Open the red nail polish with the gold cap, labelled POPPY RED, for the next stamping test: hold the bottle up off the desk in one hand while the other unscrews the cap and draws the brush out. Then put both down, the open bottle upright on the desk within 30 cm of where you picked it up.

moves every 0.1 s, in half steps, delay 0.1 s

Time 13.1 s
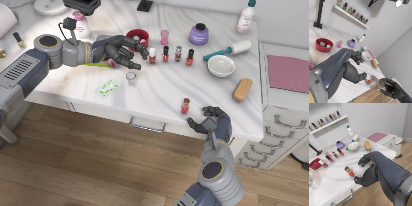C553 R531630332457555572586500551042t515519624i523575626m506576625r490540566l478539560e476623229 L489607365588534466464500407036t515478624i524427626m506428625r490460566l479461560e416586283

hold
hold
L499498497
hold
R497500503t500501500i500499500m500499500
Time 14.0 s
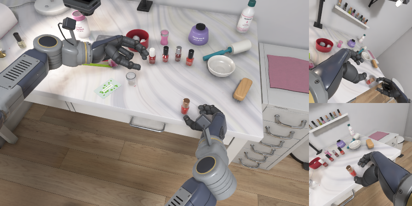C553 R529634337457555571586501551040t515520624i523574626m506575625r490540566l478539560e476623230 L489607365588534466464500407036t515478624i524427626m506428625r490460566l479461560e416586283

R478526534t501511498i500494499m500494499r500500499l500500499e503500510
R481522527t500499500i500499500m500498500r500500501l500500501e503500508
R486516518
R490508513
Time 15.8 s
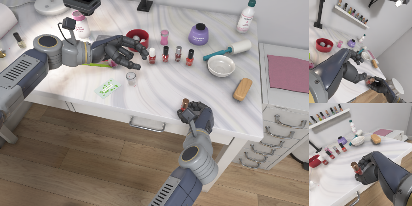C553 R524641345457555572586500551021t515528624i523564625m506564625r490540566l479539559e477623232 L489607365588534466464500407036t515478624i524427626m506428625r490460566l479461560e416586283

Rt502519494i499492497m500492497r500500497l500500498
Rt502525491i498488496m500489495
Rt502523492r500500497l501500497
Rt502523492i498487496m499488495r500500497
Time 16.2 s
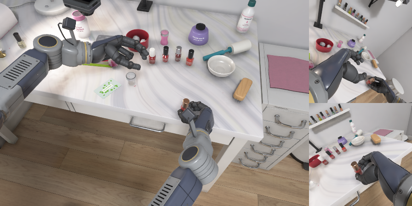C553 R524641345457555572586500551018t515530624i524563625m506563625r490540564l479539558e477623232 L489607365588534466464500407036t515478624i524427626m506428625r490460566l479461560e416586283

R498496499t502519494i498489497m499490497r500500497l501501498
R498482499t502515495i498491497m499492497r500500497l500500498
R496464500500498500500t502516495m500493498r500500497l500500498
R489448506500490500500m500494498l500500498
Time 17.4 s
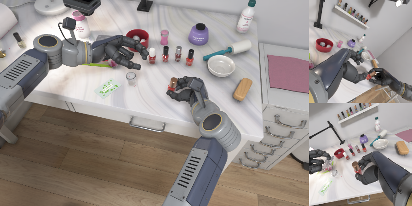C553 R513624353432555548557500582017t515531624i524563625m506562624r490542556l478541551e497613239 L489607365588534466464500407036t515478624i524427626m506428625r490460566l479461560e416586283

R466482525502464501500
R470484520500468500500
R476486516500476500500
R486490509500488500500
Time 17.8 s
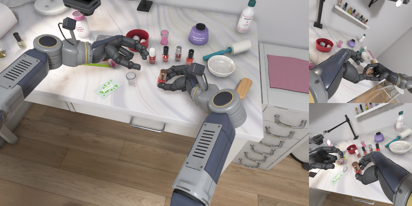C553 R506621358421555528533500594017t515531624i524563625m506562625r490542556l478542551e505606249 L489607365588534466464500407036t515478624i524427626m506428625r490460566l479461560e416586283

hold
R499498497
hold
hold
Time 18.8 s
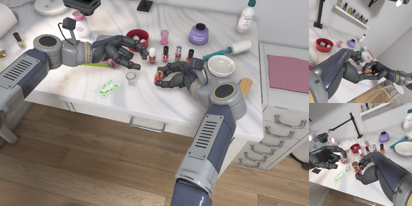C553 R504620359420554524528500596017t515531624i524563625m506562625r490542556l478542551e505604252 L489607365588534466464500407036t515478624i524427626m506428625r490460566l479461560e416586283

R499496497499502493500 L512504492500494500500
R497494497495504485500 L526510484500490500500
R497492497494504483500 L532512480500490500500t500493499i500504499m500503499r500500499l500500499
R497494497495504485500 L536512480500492500500t500498500i500503500m500502500l500500499
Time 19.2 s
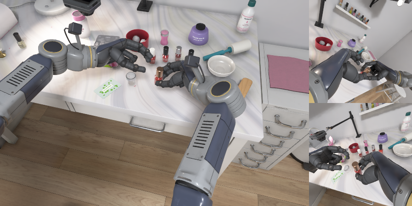C553 R504620359423559524530500595017t515531624i524563625m506562625r490542556l478542551e506604251 L492608364589534469467500406034t515478624i524428626m506429625r490460566l479461560e416587280

R499496497 L533512483500494500500t500492498i500505499m500504499
R498498499499500497500 L526510489t500502500i500499500m500499500l500500501e504492495
Rt503516495i498490497 L520506493500498500500i500499500m501500500r500500501
L516502493t500504501
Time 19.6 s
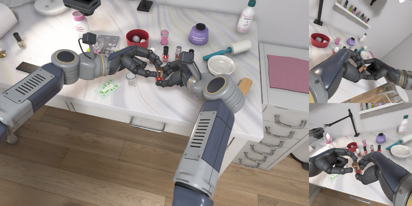C553 R504620359428565523531501595017t515531624i524563625m506562625r490542556l478542551e507603250 L500611360590534473471499404027t515473623i524432625m506431625r490460566l479461560e417586277

L506500496
Lm500500501
Rt503519494i498488496m500493497
Rt503521493i498487496m500492497
Rt503523491i497486495m500491496 L500500496t500497500i500502500m500501501
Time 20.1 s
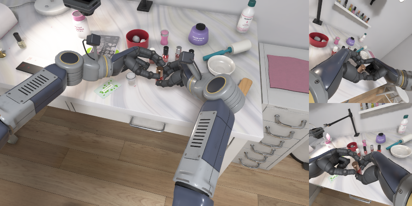C553 R505620359428565523531501595017t516531624i524563625m506562625r490542556l478542551e507603250 L502612360590534474472500404029t515476624i524431625m507432625r490460566l479461560e417586277

R496496500501496498500 L501502496501506498500t500490498i500504499m499504499r500500499l500500499
R496496500501492498500i498486495 L501502498501512498500t500498500i500502500m500501500
R497496501502490501500 L499502502500514500500t501490497i499505499m500505498r500500499
R497496501502492501500 L500504500500512500500t500503501i500500501m500499501r500500501
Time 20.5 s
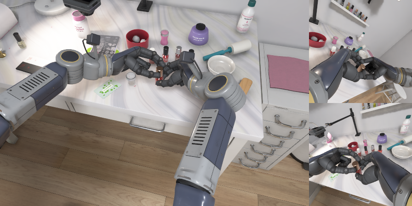C553 R504620359427565521528501596016t516531624i523563625m507562624r490542556l478542551e507603251 L502612360589534469467500406021t515470624i524434625m506435624r490460566l478461559e417586280

R496496500500494500500 L501502496500508500500r500500501
R496494499 L500500496t499505502i501498501m500497502
Lt499502501m500496502
hold
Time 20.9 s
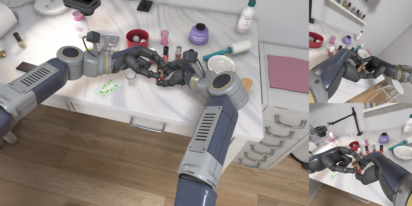C553 R505620359426565518525501597016t516531624i523563625m507562624r490542556l478542551e508601253 L502612360587534465463500407024t515474625i524434626m507436624r490460566l478461559e416585283

Lm499495502
hold
L502504494t500493500i500506500m500501502
Lt500493499m500503501
Lt500493500i500507500m500503501
L500502494t501494499i499504499m500501500
Lt501485495i498507497m500504498r500499498l501500499
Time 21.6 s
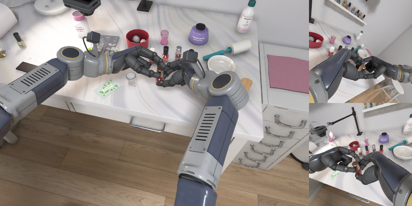C553 R505620359426565518525501597016t516531624i523563625m507562624r490542556l478542551e508601253 L502612360587534465463500407017t515470625i524438626m506438625r490460566l478461559e416585283

Lt502477492i498511496m499507497r500500497l501500497
Lt503475490i498512495m499509496r500500497
Lr500500497l501500497
Lt502477491r500500497
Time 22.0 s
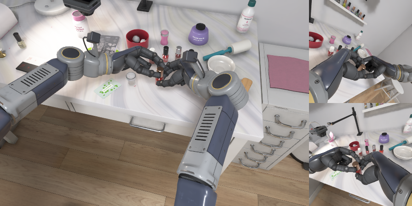C553 R505620359426565518525501597016t516531624i523563625m507562624r490542556l478542551e508601253 L502613360587534465463500407014t515468625i524438626m506439624r490460564l479461557e416585283

Lr500500497l500500498
R496494499
Lr500500497l500500498
hold
Lt502482494i498509497m500506498
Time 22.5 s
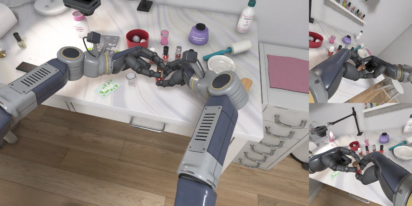C553 R505620359426565518525501597016t516531624i523563625m507562624r490542556l478542551e508601253 L502613360587534465463500407014t515468624i524438625m506439624r491460560l479461554e416585283

Lt500494498i499503499m500502499r500500501l500500501
Lt500501500i500499500m500499500
Lt500502500i500498500m500498500
Lt500502500i500498500m500497501
Li500498500m500497501
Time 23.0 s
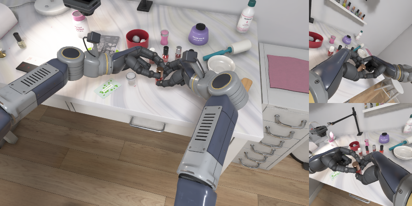C553 R504620359426565518525501597016t515531624i523563625m507562624r490542556l478542551e508601253 L502613360587534465462500407018t515470625i524437625m507438623r491460560l479461554e416585283

Li500499500
L499502497
L499504497m499496501
hold
Lm499495502
Lt500495500i500504500m500494503r499500507l500500506
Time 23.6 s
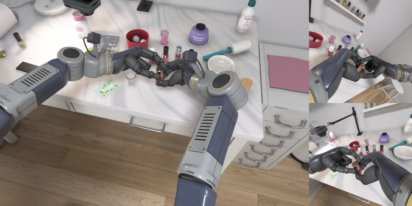C553 R504620359426565518525501597016t516531624i523563625m507562624r490542556l478542551e508601253 L502613360587534465462500407020t515471624i524435625m506438623r491460560l479461554e416586284

Li500505500m500495503
Lt500494500i500505500
Lt501495498i499502499m500498501r500499501l500500501
Lt501486496i499506498m500502500r500499498l500500498
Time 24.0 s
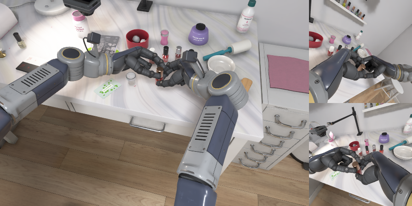C553 R505620359426565518525501597016t516531624i523563625m507562624r490542556l478542551e508601253 L502613360587534465462500407017t515469625i524438626m506437623r490460566l479461560e416586283

Lt502479492i498510496m500506498r500500497l501500497
Lt502478492i498511496m499507498r500500497
Lt502478492i498512496m499508498r500500497l501499497
Lr500500497
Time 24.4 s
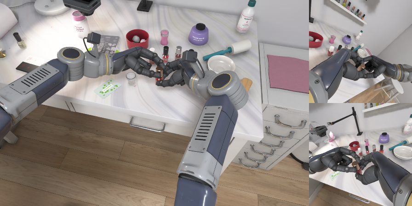C553 R504620359426565518525501597016t516531624i523563625m507562624r490542556l478542551e508601253 L502613360587534465462500407014t515467624i523438625m506438623r490460564l479461557e416586283

Lr500500497l500500498
R496492499503500499500 Lr500500497l500500498
hold
Li499510497r500499497l500499498
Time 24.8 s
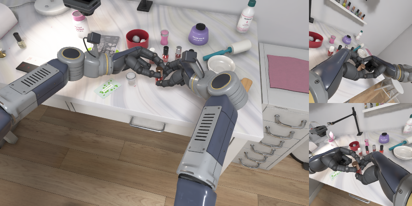C553 R504620359426565518525501597016t516531624i523563625m507562624r490542556l478542551e508602253 L502613360587534465462500407014t515467624i523439625m506439623r490460559l479460554e416586284

Lt501483494i499508497m500505498r500499498
Lt500494498i499503499m500502499r500500501l501500500
Rt502522492m499492497 Lt500501500i499499500m500499500l500501501
Lt500502500i500498500m500498501
Lt500502500i500496500m500496501
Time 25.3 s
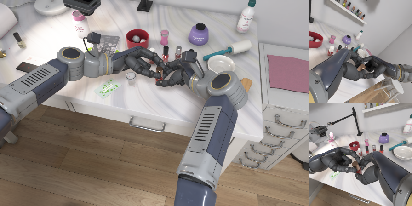C553 R504620359426565518525501597016t516531624i523563625m506562624r490542556l478542551e508602253 L502613360587534465462500407016t515469624i523438625m506439623r490460559l479460553e416586284

Lt500502500
Lm499495501
hold
Lm499494502
L496502499
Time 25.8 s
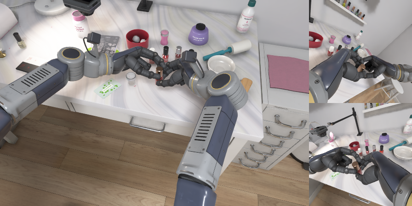C553 R504620359426565518525501597016t515531623i523563625m506562625r490542556l478542551e508602253 L502613360587534465462500407021t515472625i523434625m506438622r490460559l478460553e416586283

Lm500494503
Lm500493503
hold
Lm499493503
Lm499492503
L496502500
hold
L493504501m500492503
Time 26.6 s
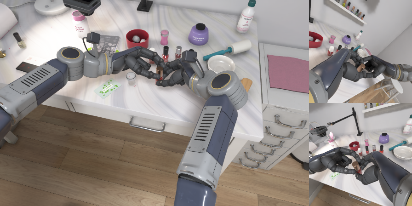C553 R504620359426565518525501597016t515531623i523563625m506562625r490542556l478542551e508602253 L502613360587534464462500407022t515472625i523434625m506436623r490460559l478460553e416586283

Lm500491503
L495502502
Lt500495500i500504500m500492503r500500507l501501506
Lt500494500m500495503
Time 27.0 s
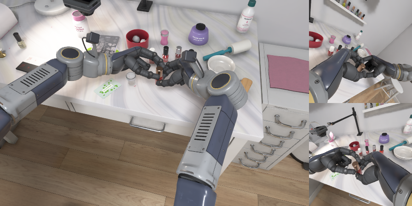C553 R504620359426565518525501597016t515531623i523563625m506562625r490542556l478542551e508602253 L502613360587534464462500408022t515472625i523434625m506435623r490460560l478460554e416586283

Lt500494500i501500500m500496502
Lt500499500i500501500m500497502
Lt501491497i499506498m500500501r500500499l500499500
Lt501483494i498511497m499504499r500500497l500500498
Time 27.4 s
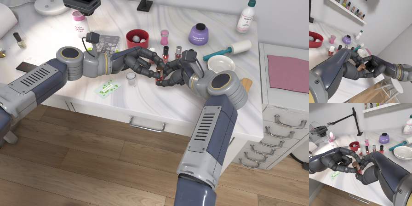C553 R504620359426565518525501597016t515531623i523563625m506562625r490542556l478542551e508601253 L502613360587534464462500408017t515468625i524436626m507436624r490460566l479461559e416586283

Lt502477491i498512496m499506498l501500497
Lr500500497l501500497
Li498512496m499506498r500500497l501499497
Lr500500497
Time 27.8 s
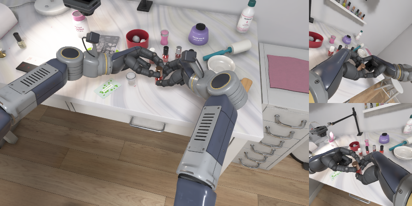C553 R504620359426565518525501597016t515531623i523563625m506562625r490542556l478542551e508602253 L502613360587534464462500407014t516466624i523437625m506437623r490460562l479461556e416586284

Lr500500497l500500498
Rt503521493i498484495 Lr500500497l500500498
hold
Rt504527489i498481492m500488495 Lt502472488i498515495m500509497r500499498l500499498
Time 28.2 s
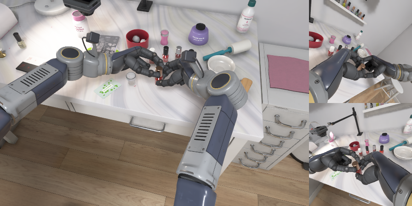C553 R504620359426565518525501597016t515531624i523564626m506562625r490542556l478542551e508602253 L502613360587534464462500407014t515466624i523437625m506437623r490460559l479460553e416586284

R499496497500500500500t507544475i496472486m499479489l500500501 Lt506456474i497524490m499518492l500499499
R497498497t509551465i495468482m499475485e506494500 L496500499t509447461i496530485m499524487r499499499
Rt508552465i494468483m498474485 Lt509447460r499499499l500499499
Rt508553463i493467482m498472484l501500500 Lt509447460i494529485m499524487
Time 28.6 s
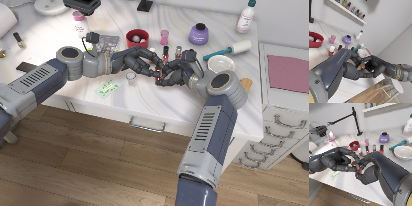C553 R504620359426565518525501597015t516532623i524563625m506562625r490543556l478542551e508601253 L502613360587534465462500407011t515465624i524439625m505438623r490459557l479459552e416586283

Rt509552464i494466482 L498500499i495530485r500499499
Lr500499499
hold
hold
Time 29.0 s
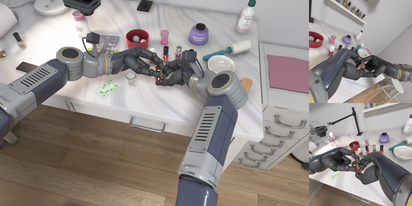C553 R504620359426565518525501597015t516532624i524563625m506561625r490543556l478542551e509601252 L502613360587534465462500407011t517464624i525439625m507438623r490458556l478459551e416586283

Rt507548470i495470485m499476487r500501499l500500499 Lt502469485i497516494m498513494
Rt505543476i496473487m499479489 Lt499500500i500501500m500501500
Rt504536483i496476490m499483492 Lt500501500i500499500m500499500
Rt503532486i497479492m497484493 Lt500501500i500497500m501497501
Rt504530488i499480492m497485493 Lt500501499i500496500m501495501
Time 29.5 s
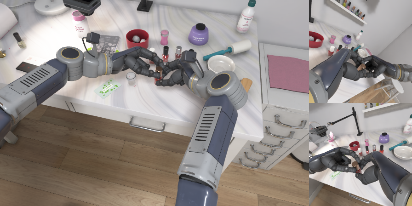C553 R504620359426565518525501597015t515532624i522563625m509561625r490543555l478542550e509601252 L502613360587534465462500407016t516468625i525438625m507438623r490458556l478459551e416586283

Rt503524492i500483494m500490496 Lt500506499i499496500m500493501r500501502l500501501
Rt503522492i498484494m500491496 Lt499506500i499498500m500490503r500503503l501503503
Rt503524491m499490495 Lt499504500m499487504r500501506l500502505
Rt503526490i497483493m499489495 Lt499500500m499486504r500501504
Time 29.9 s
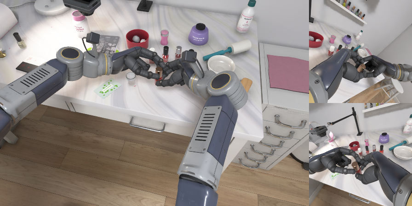C553 R504620359426565518525501597016t515531624i524563625m506561626r490543555l478542550e509601252 L502613360587534464462500407022t516472624i525433625m507437622r490459557l478459552e416586283

Rt503525491 Lt499499500m499485504r500500503l500500502
Rt503524491 L496498500m499485504r500500502l501500502
L494498504m499484504r500500502
L494498504m500484503r500500502l501500502
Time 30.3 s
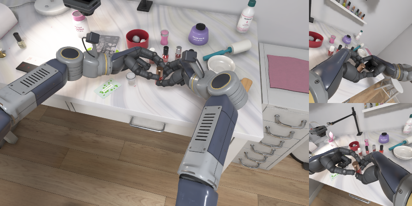C553 R504620359426565518525501597016t516531624i523563625m506561625r490543555l478542550e509601253 L502613359587534464462500407026t515474624i524433625m506432624r490460563l478461556e416586283

L496498505i499501500m500484503r500500502l500500502
Rt502523492i499482494 Lm500486503r500500502
Li500501500l500500501
hold
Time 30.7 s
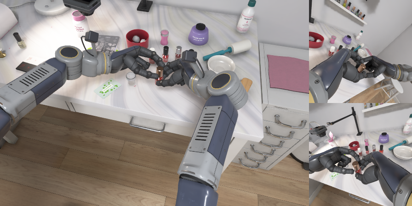C553 R505620359426565518525501597016t516531624i523564625m506561625r490543555l478542550e509601253 L501612360587534464462500407028t515473624i523433626m506428625r490460565l479461559e416586283

L500502500m500486503
L502504501
L503506503
hold
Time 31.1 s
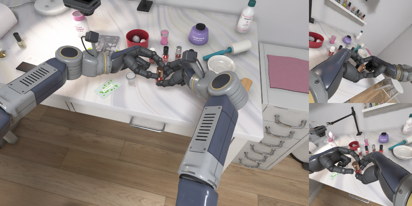C553 R505621359426565518526502597016t516531624i524564625m506561625r490543555l478542550e509601252 L501612360587534464462500407028t515473624i524433626m506428625r490460566l479461559e416586283

Ri498483494m500489495 Lt500496500i500506500m500500502
Lm500502501
Li500506500m500503501
Lt500501500i500506500m500502502
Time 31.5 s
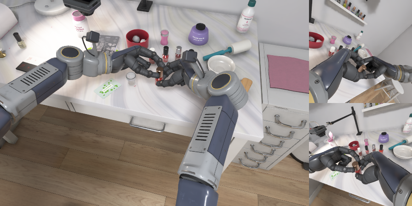C553 R505621359426565518525502597016t516531624i524563625m506561625r490543555l478542550e509601252 L502613361587534465463500407021t515471624i524438626m507434624r490460566l479461559e416586284

L500502496i500504500m500502502
Li499500500m500502502
Li499499499m500503501
Lm499504501
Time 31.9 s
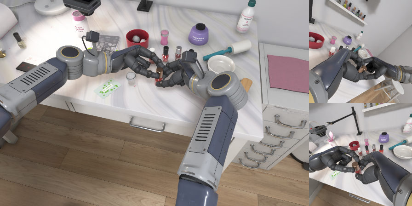C553 R504621359426565518525502597016t515531624i524562625m507561625r490543555l478542550e508601252 L501613361587534465463500407019t515474625i524441626m507439625r490460566l479461559e416586284

Lm499505501
L500502494498502499500m500505500
Lm500505500
Lt500489498i500503499m500503498r500500499
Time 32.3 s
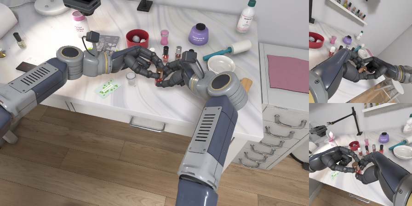C553 R504621359426565518525501597016t515531624i524562625m507561625r490543555l478542550e508601252 L502613361587534465463500407017t515475625i523441625m506444626r490460566l479461559e416586284

Lt501480495i499507498m499506497r500500497l501499498
Rt504525491 Lt502473492i498510497m499509495
Lt502476492m499510495r500500497l501500497
Lt502475492i499510497m499511495r500500497l500500498
